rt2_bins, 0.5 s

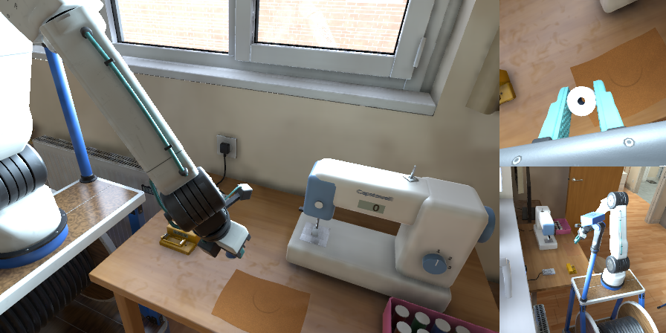R 719 109 145, 9 47 -88, 98 -19 0, 27. Camera 916 -306 611, -32 81 -49, 92 39 4

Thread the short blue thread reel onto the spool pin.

0 199 155 186 130 127 89 255
